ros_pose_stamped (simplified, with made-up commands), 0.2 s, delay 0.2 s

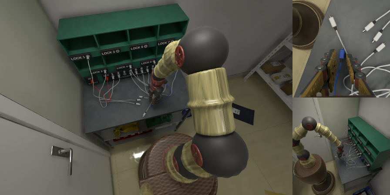R 457 18 878, -6 12 -99, 90 43 0, 23. Base. Camera 41 174 1698, 48 -13 -87, -26 -97 0
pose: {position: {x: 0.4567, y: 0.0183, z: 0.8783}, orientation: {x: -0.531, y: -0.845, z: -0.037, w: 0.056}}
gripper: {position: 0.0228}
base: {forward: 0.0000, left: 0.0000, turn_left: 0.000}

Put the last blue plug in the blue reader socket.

pose: {position: {x: 0.4612, y: 0.0094, z: 0.8439}, orientation: {x: -0.581, y: -0.814, z: -0.006, w: 0.004}}
gripper: {position: 0.0220}
base: {forward: 0.0002, left: 0.0000, turn_left: 0.000}
